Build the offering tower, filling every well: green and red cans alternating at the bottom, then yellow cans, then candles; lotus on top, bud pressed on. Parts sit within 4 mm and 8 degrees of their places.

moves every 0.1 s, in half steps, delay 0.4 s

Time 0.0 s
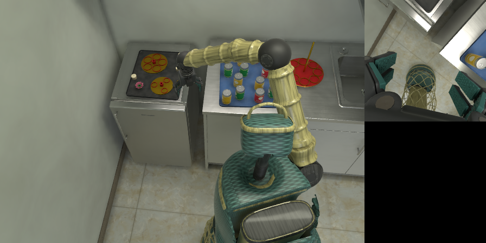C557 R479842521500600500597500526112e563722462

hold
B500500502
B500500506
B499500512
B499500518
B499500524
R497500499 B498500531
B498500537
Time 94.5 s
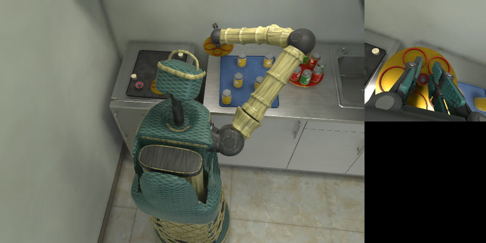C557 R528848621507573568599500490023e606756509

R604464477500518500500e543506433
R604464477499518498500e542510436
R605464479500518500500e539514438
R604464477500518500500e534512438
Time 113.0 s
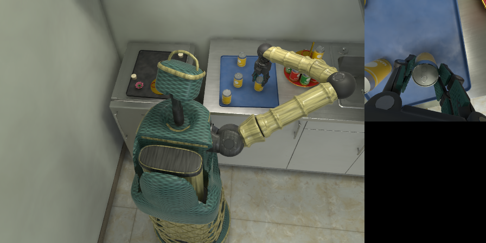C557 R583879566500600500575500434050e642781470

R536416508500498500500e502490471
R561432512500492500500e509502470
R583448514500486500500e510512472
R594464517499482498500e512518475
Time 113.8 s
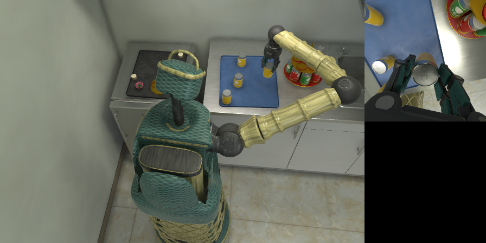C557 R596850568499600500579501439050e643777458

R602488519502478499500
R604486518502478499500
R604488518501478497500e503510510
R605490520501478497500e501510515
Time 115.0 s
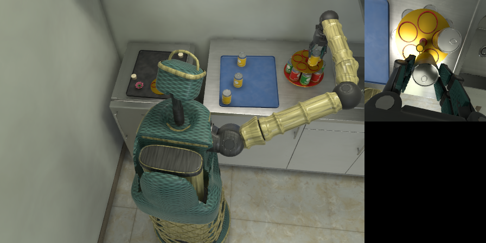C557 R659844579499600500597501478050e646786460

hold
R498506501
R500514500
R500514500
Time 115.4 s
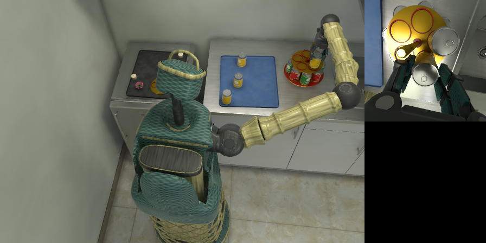C557 R661849580500600500598500479050e647787460

R500510500
R497504499
R497500499500500500513
R497500499
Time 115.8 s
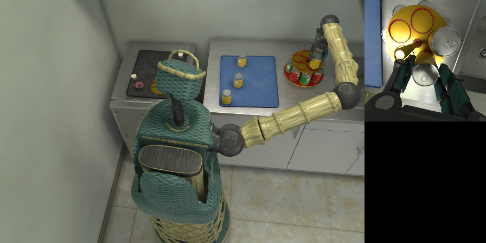C557 R661851580500600500598500479050e647788460

hold
hold
R497494499
R497472499
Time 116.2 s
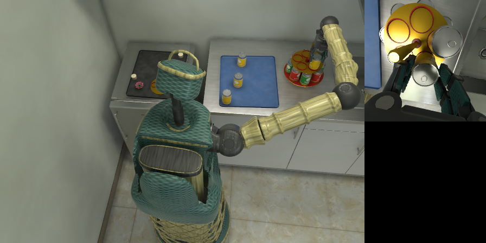C557 R661852580500600500598500479050e647788460

R497446499e496488500
R492422498e493478499
R485414494e492474493
R473430488e495480487
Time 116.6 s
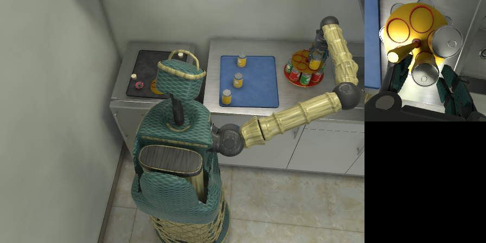C557 R661852580500600500598500479063e647788460

R461460478e500492479
R445494478e505502477
R427518483e506506481
R411532501e500500500
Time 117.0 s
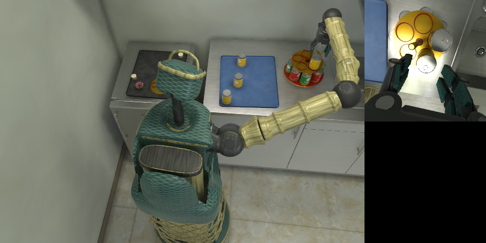C557 R661840580500600500598500479063e646784459

R404534521498498501508e492490523
R399534537e486482542
R402536542e482482551
R406534545e480480555
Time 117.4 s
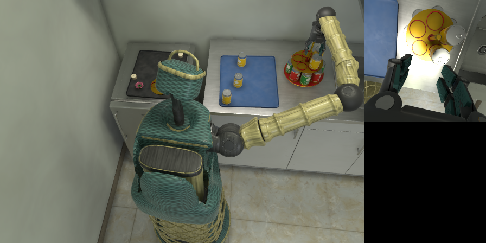C557 R651834575500600500598500479063e646784455

R407534547e475480559
R406534549e472480566
R406534549e470484567
R406532549e469486567
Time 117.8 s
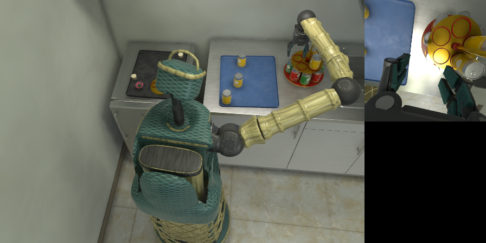C557 R628843582501600499598499480071e644780463

R406532549503498501500e466488571
R409532550e462488571
R409534550e458490573
R406536549e457496576
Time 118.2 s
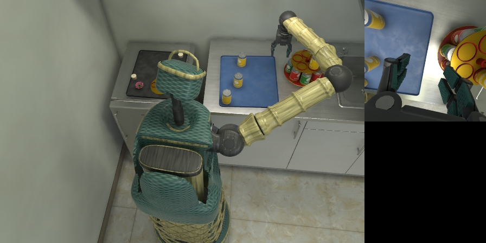C557 R609850592500600499598499479071e638776476

R406534549e455498575
R408534548e450500575
R411532549e448502572
R423526542e456504561
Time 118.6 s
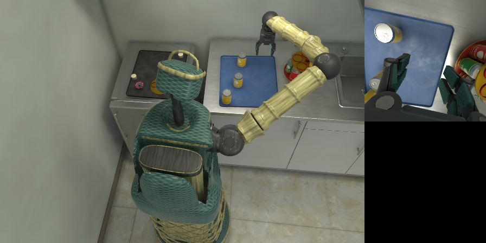C557 R589858602501600500598499480071e629773492

R440522533e466506546
R468510517
hold
R500498500
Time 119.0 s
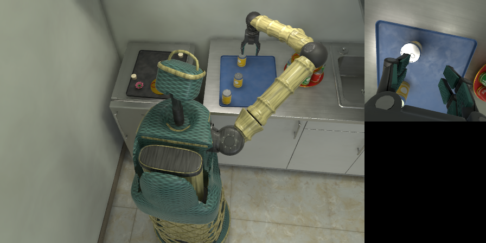C557 R569865613500600500598500480071e619773509

hold
R498504501
R498518501
R500532500
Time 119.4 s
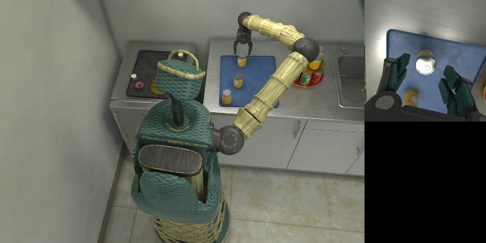C557 R562868617500600500598500480071e614773515

R500544500
R500546500e504522511
R499534498
R500518500500500500460
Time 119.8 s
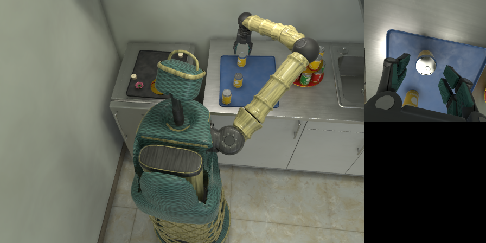C557 R561869617500600500598500480071e614774516

R500508500500500500460
R497506499500500500460
R497502499500500500460
R497502499500500500490
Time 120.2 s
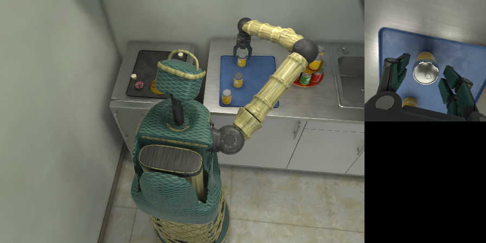C557 R562878617500600500598500480071e614777518

R500502500500500500490
R500502500500500500490
hold
hold
R500480500
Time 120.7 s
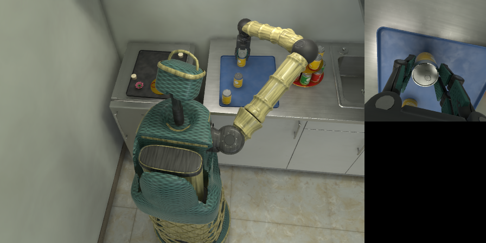C557 R562879617500600500598500480051e614778518

R504456500
R519434497500498500500e509480475
R537424493500496500500e520484466
R562432493500490500500e530490459
R583444493500484500500e535498456
R594460489500482500500e537508455
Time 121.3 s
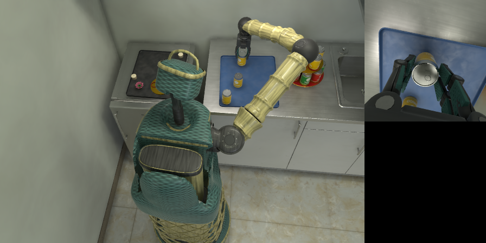C557 R562877617500600500598500480051e614776517

R598466487499480498500e537510455
R598468487499480498500e533512461
R597468490500480500500e532512462
R597470490500480500500e528512464
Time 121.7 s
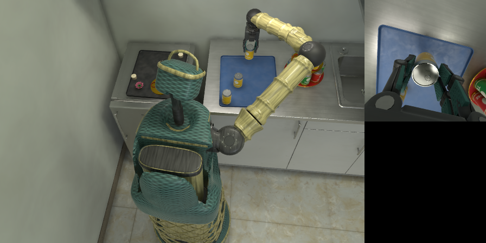C557 R575861616500600500599500488051e620774508

R599470489499480498500e525512466
R599470489499480498500e522512470
R596470488499480498500e520510473
R596468488501480497500e518510474
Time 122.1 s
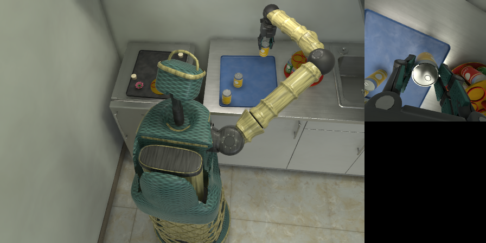C557 R596854613499600500600501503051e628776498

R596468488502480499500
R599468489500478500500
R597470490499480498500
R593476490501482497500e510512492
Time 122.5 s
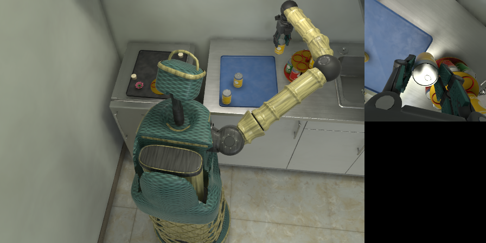C557 R618848611499600500598501518051e633779492

R586486491501486497500e511518494
R570506491499490498500
R547524495
R522540499
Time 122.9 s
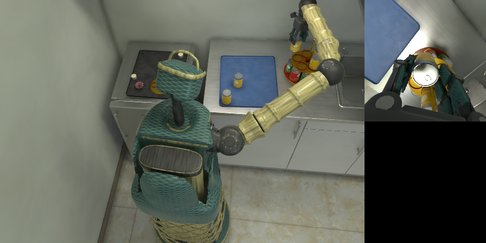C557 R640842608499600500594501533051e636781488

R507540501502500499500
R499526498
hold
hold
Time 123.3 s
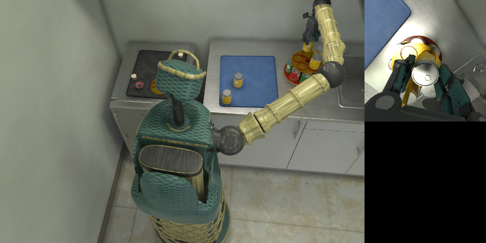C557 R655842606499600500592501540051e637785487

hold
hold
R497504499
R497512499
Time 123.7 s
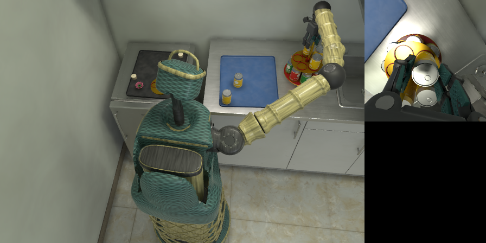C557 R657849606500600500592500540051e638787487

R497514499
R498510501
hold
R497500499500500500513
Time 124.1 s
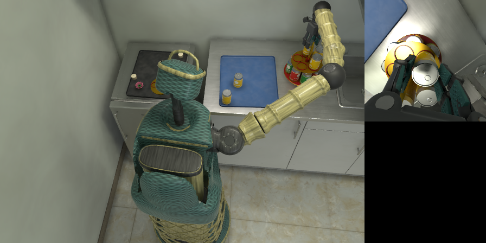C557 R657850606500600500592500540051e638787487

hold
hold
hold
R498494501
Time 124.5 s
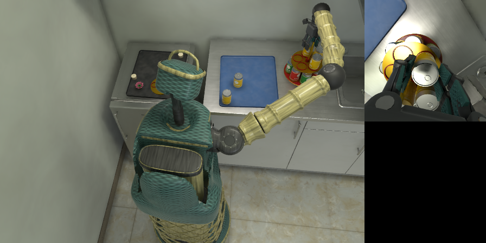C557 R657852606500600500592500540051e639788487

R498470501
R496442500e495484498
R492416502e489476501
R490410508e482470512
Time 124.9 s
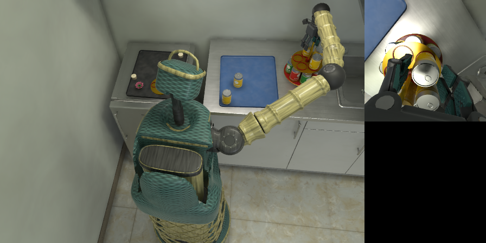C557 R657853606500600500592500540064e639788487

R480430518500502500500e479474521
R467464523499504498500e482482521
R449498519499508498500e489490513
R430520509500514500500e496494502
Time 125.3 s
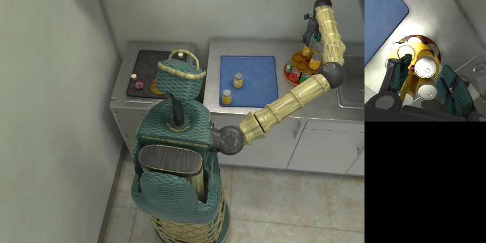C557 R657842606500600500592500540064e637784487

R413532491500520500500e506496485
R402532476500522500508e511492474
R397534466500524500500e512492468
R396534461501526502500e510494469
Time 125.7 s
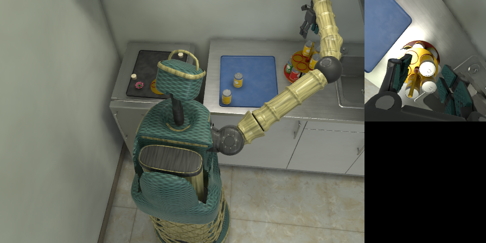C557 R652832610500600500592500538064e634780491

R401534461499526503500e508494473
R400534459499526503500e506494481
R400532459499524503500e503492485
R397534458499524503500e500492488
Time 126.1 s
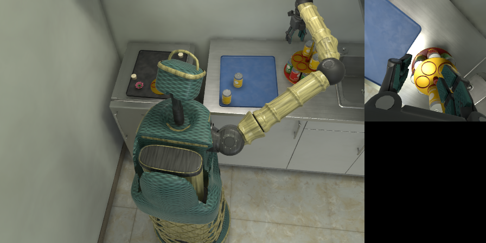C557 R630840607501600500598499522064e635778486

R399534457498526501500e497492495
R400532459500526500500e496490500
R398532460501526502500e491486505
R398534460499524503500e488484511
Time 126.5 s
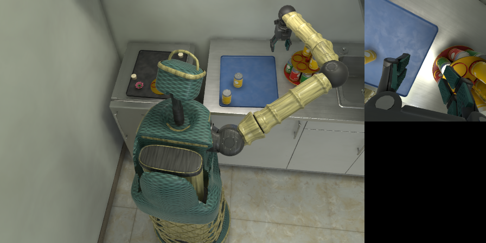C557 R609848598501600500600499503072e636777482

R400534459499524503500e483484519
R400534459498524501500e482482521
R400534459500522500500e478482526
R404532462501516502500e477484529
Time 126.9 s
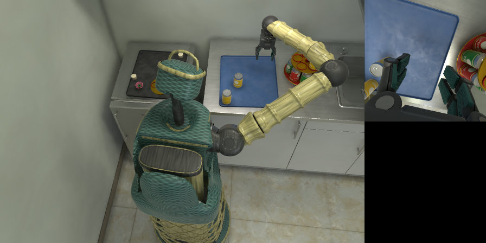C557 R587855589501600501599499483072e635774481

R415528467499510503500e477486529
R435520474e481490524
R465512485
hold
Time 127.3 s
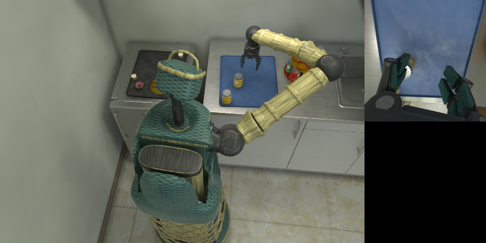C557 R568862582501600500595499468072e631770486

hold
hold
hold
hold
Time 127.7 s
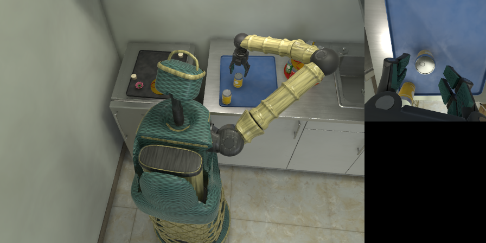C557 R552868575500600500593500462072e627767491

R500516500
R500534500
R500546500
R501544502e502518517
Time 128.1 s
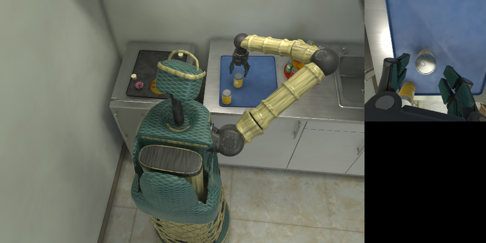C557 R552868575500600500593500462072e627767491

R498532501e502516512
R500520500502500499460e501508506
R500510500502500499460
R497504499500500500460
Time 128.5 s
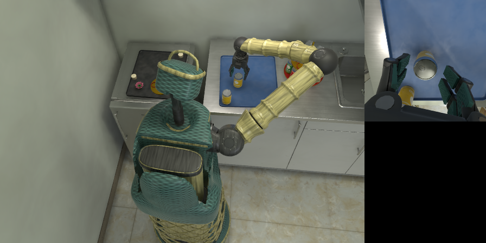C557 R552875575500600499593500462072e627769493

R497504499500500500490
R500502500500500500490
R500502500500500500490
hold
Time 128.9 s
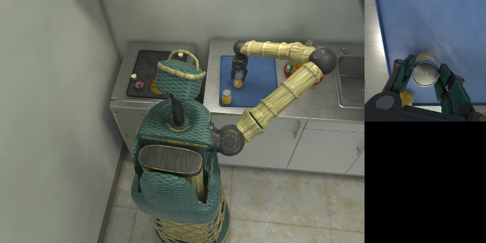C557 R552879575500600500593500462051e627771495

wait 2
R500480500
R503456501500502500500
R523440505500508500500e510488469
R548440512500512500500e520498462
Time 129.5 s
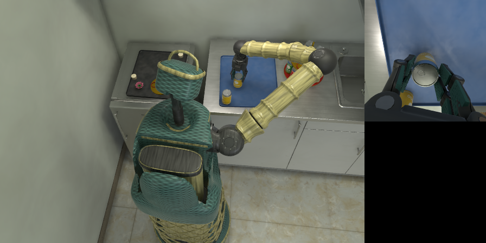C557 R552879575500600500593500462051e627771495

R575450520500522500500e523502455
R594458526500530500500e522504456
R600460527500534500500e521506459
R600460527499534498500e517504465
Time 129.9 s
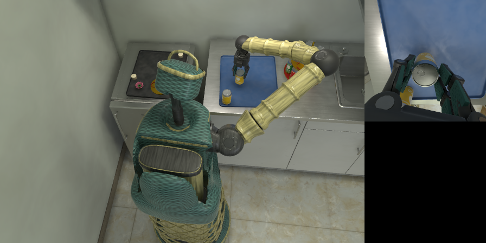C557 R554872576500600500592500460051e628769491

R601462526499534498500e513504470
R602462528499534498500e511502474
R602462528501536497500e509502479
R600460527501536497500e506500485
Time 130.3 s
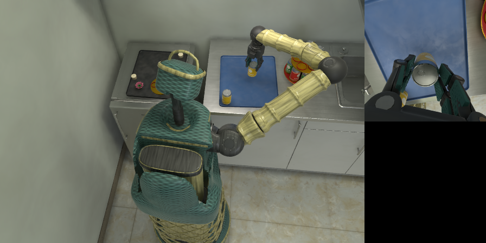C557 R576861581499600500580501440051e633770482

R600460527501534497500e503498489
R602462528499534498500e500498496
R602462528502534499500e498498501
R602462528501534497500e497498506
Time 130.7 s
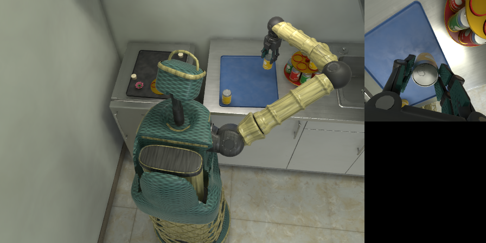C557 R598853587499600500562500421051e636771476

R600466527501532497500e496498514
R594476526499528498500e494500519
R576496522501520497500e497508520
R555516517501510497500
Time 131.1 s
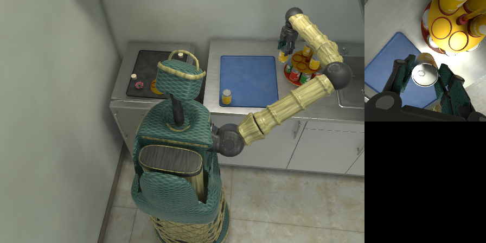C557 R618846592499600500543500410051e636771474

R530536509
R511544503
R500530500
hold
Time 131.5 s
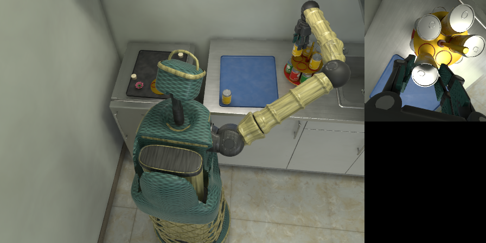C557 R639842598500600500523500403051e636772478

hold
hold
R496504502
R496512502
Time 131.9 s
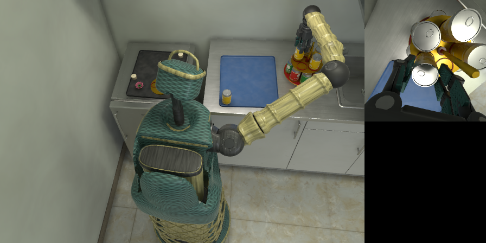C557 R643849599500600500522500402051e636775480

R496514502
R498510501
R497504499
R497500499500500500512
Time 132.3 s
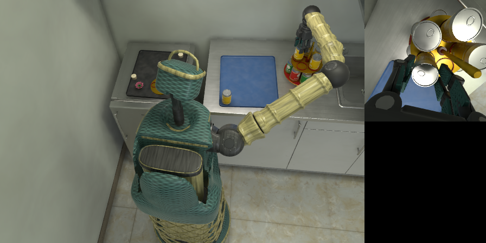C557 R642850599500600500522500402051e636775480

hold
hold
hold
R497494499
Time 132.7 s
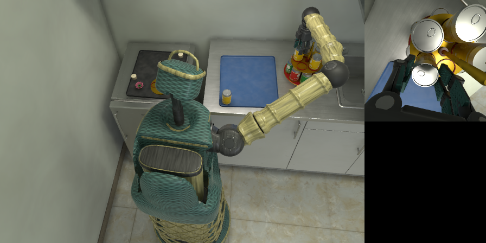C557 R642852599500600500522500402051e636775480

R497474499e502498495
R495452498
R482442492
R463446482500498500500
